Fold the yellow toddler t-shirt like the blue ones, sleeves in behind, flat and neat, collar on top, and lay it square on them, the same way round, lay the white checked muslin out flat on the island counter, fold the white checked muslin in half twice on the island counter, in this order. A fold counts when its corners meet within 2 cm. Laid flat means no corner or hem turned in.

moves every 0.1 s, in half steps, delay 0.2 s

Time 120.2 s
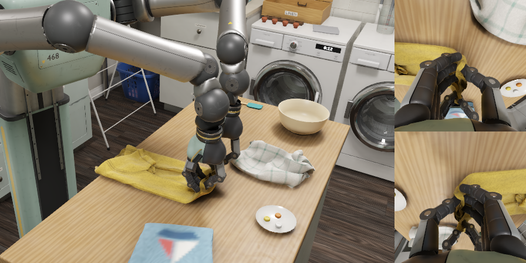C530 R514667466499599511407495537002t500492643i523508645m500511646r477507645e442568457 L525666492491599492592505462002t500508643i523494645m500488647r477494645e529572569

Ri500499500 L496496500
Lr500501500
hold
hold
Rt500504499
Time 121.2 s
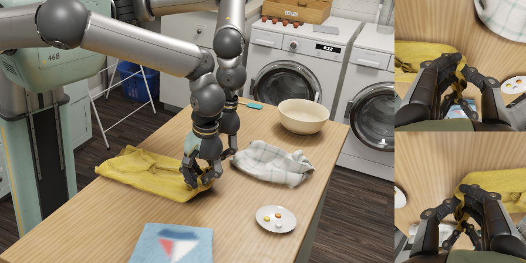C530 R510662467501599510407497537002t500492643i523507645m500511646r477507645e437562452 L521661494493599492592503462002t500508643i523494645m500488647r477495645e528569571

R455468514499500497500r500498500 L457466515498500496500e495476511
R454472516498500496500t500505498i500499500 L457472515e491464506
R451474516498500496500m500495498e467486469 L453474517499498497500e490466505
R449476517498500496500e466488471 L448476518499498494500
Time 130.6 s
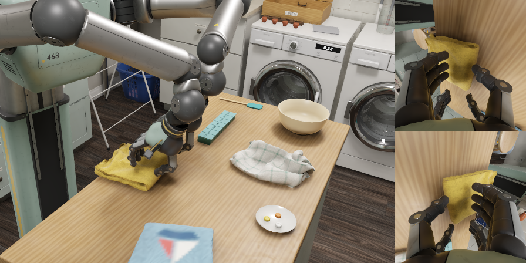C530 R478663479460588526416453529044t500469645i523530647m500530647r477530647e438563453 L488662505453588507582547466044t500532645i523470646m500470646r477470647e530577572

hold
L497500501
hold
hold
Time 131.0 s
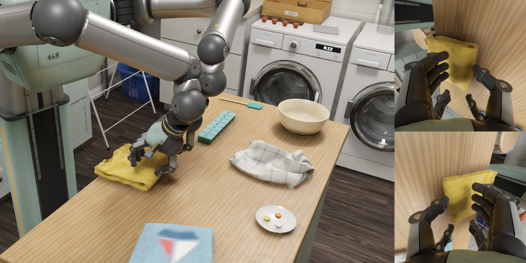C530 R479663479460588526416453529044t500469645i523530647m500530647r477530647e438563453 L488663505453588507582547466044t500532645i523470646m500470646r477470647e530577571

hold
R498508499 L497508501
R500516500 L498516499
R500520500 L498520499
R500522500 L500520500
R499520502 L499520502
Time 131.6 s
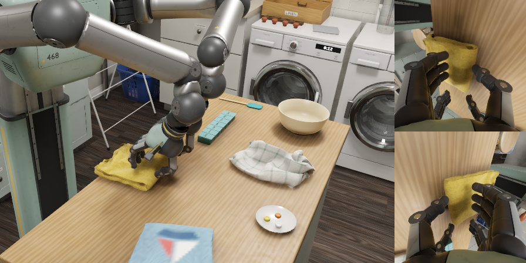C530 R479666479460588526416453529044t500469645i523530647m500530647r477530647e439565453 L488665505453588507582547466044t500532645i523470646m500470646r477470647e530579571

R499520502 L497520501
R500520500 L498520499
R500520500 L500520500
R500520500 L500520500
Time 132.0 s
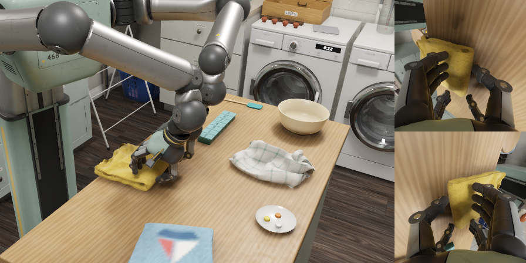C530 R479671479460588526417453529044t500469645i523530647m500530647r477530647e441569454 L489670505453588507582547466044t500532645i523470646m500470646r477470647e530582570

R500518500 L500518500
R500510500 L497510501
hold
Lt500504501
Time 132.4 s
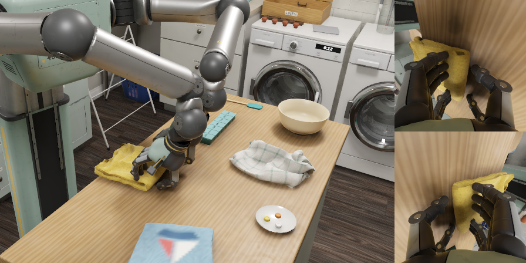C530 R480675479460588526416453529042t500470645i523530647m500530647r477530647e442571454 L490673504453588507582546466041t500529644i523470646m500470646r477470647e531583570

Rt500497501 L494506501502500501500t500505502
hold
R494502501t500499501i500498500m500498500r500498500 Lt500503502i500501500m500501500r500502500
R492502502 L491506503t500500501
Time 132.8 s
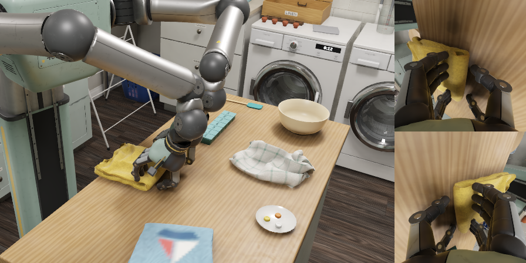C530 R481675479460588526416454529042t500471645i523530647m500530647r477530647e442571454 L490674504454588507582546466040t500528644i523470646m500470646r477470647e530583569

R489504502t500501501m500498500 L488508504t500496500i500503500m500503500r500503500
R488504504t500501500 L487508506t500493499i500505499m500505499r500505499
R488504504t500504499i500497499m500497499r500497499 L487506506t500496499
R489504502t500507498i500495499m500495499r500495499 L488504504t500494499i500506499m500505499r500505499
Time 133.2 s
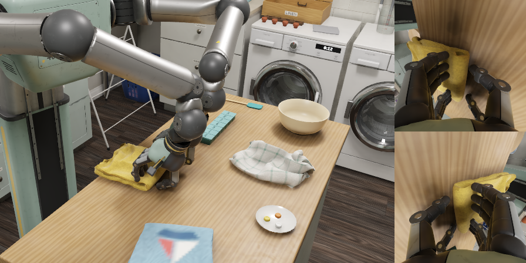C530 R480675479460588525416454529038t500472645i523528647m500528647r477528647e441571453 L489674504454588507582546466035t500524643i523472646m500472646r477472647e531584569

R489504502 Lm500505500r500505500
R489502502t500507498i500496499m500495499r500496499 L492500502t500496500i500504500r500504500
R491500503t500506499i500496499m500495499r500496499 L492500502t500496500i500504500m500504500r500504500
R492500502i500496500 L492500502i500504500m500504500
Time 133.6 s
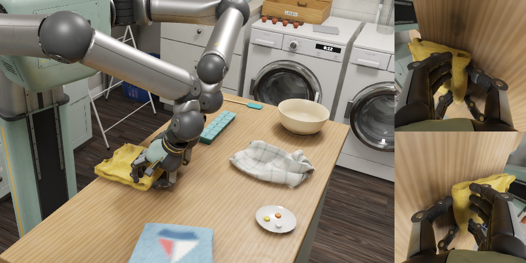C530 R478676479460588526416454529028t500478643i523524646m500524646r477524646e441572452 L488675505453588507582546466023t500518642i523478645m500478646r477478646e531584570

R492500502t500504500m500497500r500497500 L492500502t500496500i500504500r500504500
R492500502t500503500i500497500m500497500r500497500 L493500503m500503500
Rt500503500i500497500m500497500r500497501 L494500501t500496499i500503499m500504499r500504499
R494502501t500503500i500497500m500497500r500497500 L494500501t500496499i500503499r500504499
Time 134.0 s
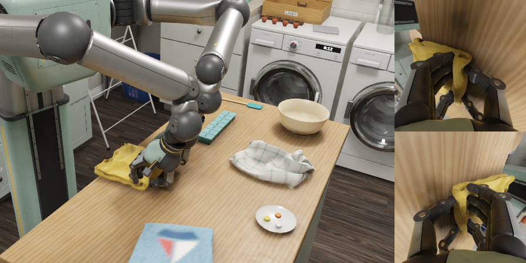C530 R477676480460588526416453529018t500484642i523520646m500519646r477520645e440572451 L486675505453588507582547466016t500515642i523482646m500481646r477482646e531585570

R493502503t500504500i500497500m500496500r500497500 L494500501m500503499
Rt500504499i500497499r500497499 L494502501i500503500m500503500
R493500500i500497499m500496499r500497499 L494502501t500497500r500502500
Rt500503499i500497500m500496499r500497500 L494500501m500503500
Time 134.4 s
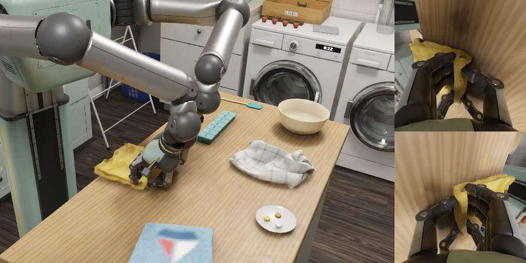C530 R477677480460588526416453529013t500487642i523517645m500517646r477517645e440572451 L486676506453588507582547466011t500512642i523484645m500483645r477485645e531585570

L494500501i500503500r500503500
Rr500498500 Lt500497499m500504499
Rt500503500i500498500m500497500r500498500 Lt500496499i500503500r500503499
hold
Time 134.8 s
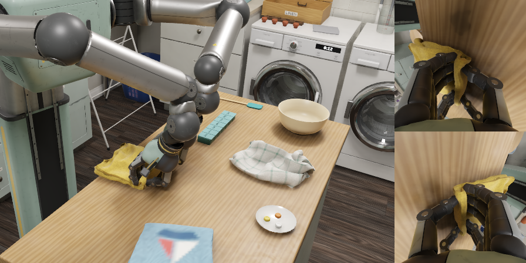C530 R476677480460588526416453529009t500488642i523514645m500515646r477514645e440572451 L485676506453588507582547466008t500511642i523487645m500485646r477487646e531585570

R494500501t500504500m500496499r500498500 Lm500504499
Rt500504499i500498500m500495499r500497500 L496500502t500496499r500503500
Rt500504499 Li500503499
Ri500497499r500497499 Lm500504499
Rt500505498m500494498 Lt500495498m500505499
